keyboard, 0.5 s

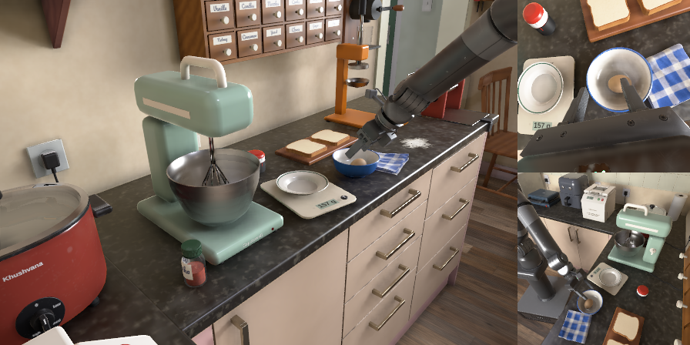R 258 420 1013, -42 78 46, 73 0 68, 60. Camera 510, -2 43 90, 100 4 0

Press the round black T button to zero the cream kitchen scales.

> a43 s101 i1 q18 j1 x60
